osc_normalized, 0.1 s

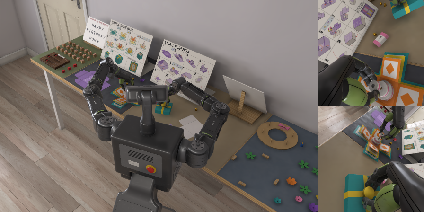R 520 124 80, 1 0 -100, 35 94 0, 20, tips 15 28 124, 24 63 125, 6 64 125, -10 43 56, -22 42 51. L 600 408 66, 1 -1 -100, -52 85 -1, 15, tips 15 -32 124, 24 -63 125, 7 -61 125, -10 -43 56, -22 -42 51. Base. Camera -935 -443 1340, 72 29 -63, 37 -93 -1

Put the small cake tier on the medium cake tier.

[0.000, 0.000, 0.000, 0.000, 0.000, 0.000, 0.88, 0.000, 0.000, 0.000, 0.000, 0.000, 0.000, 0.000, 0.000, 0.000, 0.000, 0.000, 0.000, 0.000, 0.000, 0.000, 0.000, 0.000, 0.000, 0.000, 0.000, 0.000, 0.99, 0.000, 0.000, 0.000, 0.000, 0.000, 0.000, 0.000, 0.000, 0.000, 0.000, 0.000, 0.000, 0.000, 0.000, 0.000, 0.000, 0.000, 0.000]
